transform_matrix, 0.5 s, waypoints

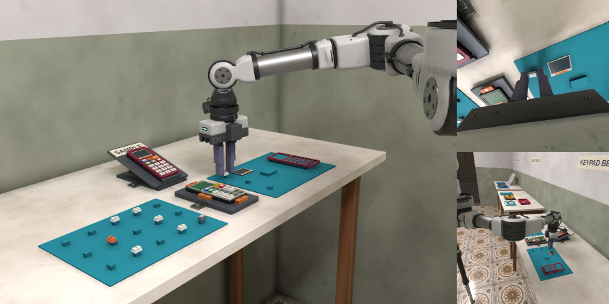R 762 -73 27, 0 -1 -100, -16 -99 1, 20. Base. Camera 75 740 386, 61 -74 -29, -77 -64 -1
matrix: 0.987 -0.162 -0.001 0.762 -0.162 -0.987 -0.007 -0.073 0.000 0.007 -1.000 0.027; gripper: 0.020
base: 0.000 0.000 0.000

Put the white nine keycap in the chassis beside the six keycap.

matrix: 0.987 -0.162 0.001 0.762 -0.162 -0.987 -0.006 -0.073 0.002 0.006 -1.000 0.026; gripper: 0.010
